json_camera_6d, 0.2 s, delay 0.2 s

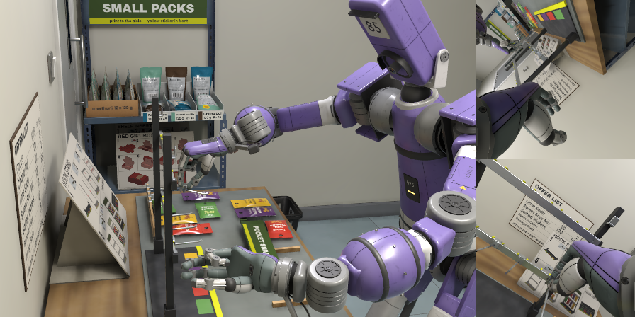R -132 61 1511, -42 88 21, -89 -35 -30, 0, tips 16 36 124, 17 56 126, 7 45 62, -11 43 56. L -74 198 1012, -93 -2 -37, 36 20 -91, 40, tips 15 -19 125, 24 -74 125, 7 -74 125, -10 -40 66. Base. Camera 757, 2 -95 -31
{"right": {"position": [-0.132, 0.061, 1.511], "rotation": [0.194, 0.310, -0.931, -0.886, -0.352, -0.301], "gripper": 0.000, "thumb": [0.016, 0.036, 0.124], "index": [0.017, 0.056, 0.126], "middle": [0.007, 0.045, 0.062], "ring": [-0.011, 0.043, 0.056]}, "left": {"position": [-0.074, 0.198, 1.012], "rotation": [-0.088, 0.981, 0.176, 0.359, 0.196, -0.913], "gripper": 0.040, "thumb": [0.015, -0.019, 0.125], "index": [0.024, -0.074, 0.125], "middle": [0.007, -0.074, 0.125], "ring": [-0.010, -0.040, 0.066]}, "base": [0.000, 0.000, 0.000]}

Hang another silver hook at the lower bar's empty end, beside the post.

{"right": {"position": [-0.172, 0.071, 1.495], "rotation": [0.194, 0.307, -0.932, -0.881, -0.363, -0.303], "gripper": 0.000, "thumb": [0.017, 0.046, 0.121], "index": [0.018, 0.046, 0.122], "middle": [0.007, 0.045, 0.062], "ring": [-0.011, 0.043, 0.056]}, "left": {"position": [-0.075, 0.198, 1.013], "rotation": [-0.087, 0.981, 0.175, 0.358, 0.195, -0.913], "gripper": 0.040, "thumb": [0.014, -0.019, 0.124], "index": [0.024, -0.074, 0.125], "middle": [0.007, -0.074, 0.125], "ring": [-0.010, -0.040, 0.066]}, "base": [0.000, 0.000, 0.000]}
